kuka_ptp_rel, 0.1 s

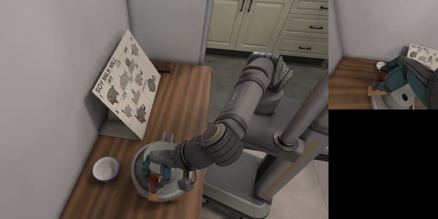R joints -71 46 18 46 -54 76 113, 280 573 245, 10 40 -91, 97 -26 -1, 19, tips 12 21 104, 20 52 106, 5 53 105. Torso joints 506. Base. Camera 157 753 761, 29 -59 -75, -90 -43 -1

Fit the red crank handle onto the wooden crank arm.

PTP_REL {A1 0.04, A2 -0.04, A3 -0.05, A4 0.41, A5 -0.02, A6 -0.27, A7 0.26}
GRIP(4.6)
